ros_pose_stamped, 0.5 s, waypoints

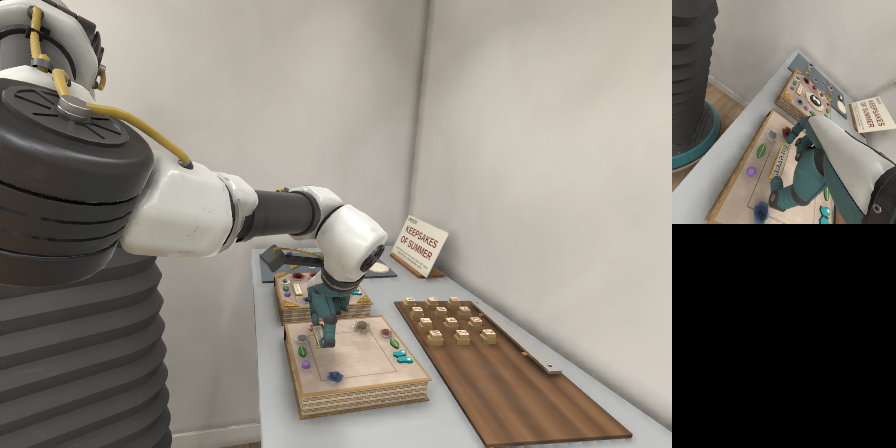R 326 -345 79, 0 0 -100, 43 90 1, 36, tips 15 12 112, 16 81 113, 6 45 63, -10 43 56, -22 41 51. Base. Camera -6 -769 398, 62 75 -23, 77 -63 5
pose: {position: {x: 0.3262, y: -0.3447, z: 0.0790}, orientation: {x: 0.220, y: 0.975, z: 0.002, w: 0.002}}
gripper: {position: 0.0359}
thumb: {thumb_x: 0.0154, thumb_y: 0.0119, thumb_z: 0.1119}
index: {index_x: 0.0161, index_y: 0.0808, index_z: 0.1127}
middle: {middle_x: 0.0063, middle_y: 0.0448, middle_z: 0.0628}
ring: {ring_x: -0.0101, ring_y: 0.0431, ring_z: 0.0561}
little: {little_x: -0.0221, little_y: 0.0413, little_z: 0.0513}
base: {forward: 0.0000, left: 0.0000, turn_left: 0.000}

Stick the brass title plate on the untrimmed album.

pose: {position: {x: 0.3234, y: -0.3450, z: 0.0690}, orientation: {x: 0.214, y: 0.977, z: 0.003, w: 0.001}}
gripper: {position: 0.0209}
thumb: {thumb_x: 0.0162, thumb_y: 0.0289, thumb_z: 0.1087}
index: {index_x: 0.0172, index_y: 0.0641, index_z: 0.1084}
middle: {middle_x: 0.0063, middle_y: 0.0448, middle_z: 0.0627}
ring: {ring_x: -0.0103, ring_y: 0.0424, ring_z: 0.0566}
little: {little_x: -0.0219, little_y: 0.0413, little_z: 0.0513}
base: {forward: -0.0002, left: 0.0000, turn_left: -0.001}
